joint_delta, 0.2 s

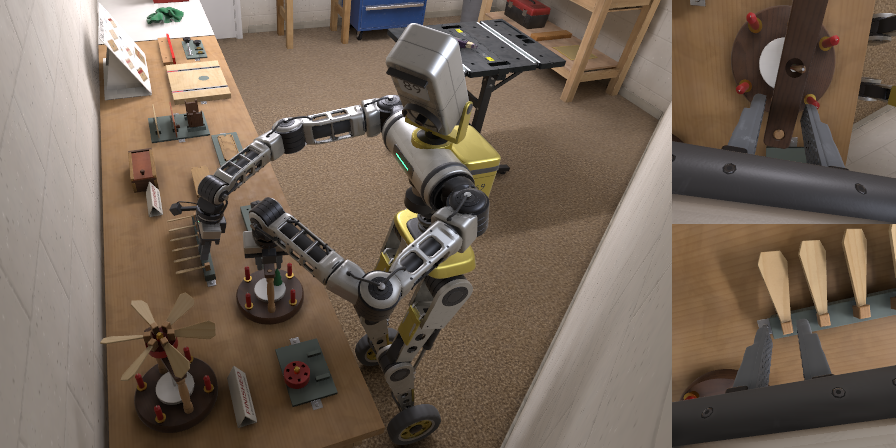R joints 80 11 -85 50 -108 75 39, 627 -90 97, 24 1 -97, 2 -100 0, 26. L joints 76 29 -68 89 87 -94 139, 479 80 179, -4 -24 -97, -99 15 0, 36. Torso joints 466. Base. Camera 636 944 1101, -26 -70 -67, -95 31 5

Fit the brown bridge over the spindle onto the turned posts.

L501500501500501499500500 B500500500
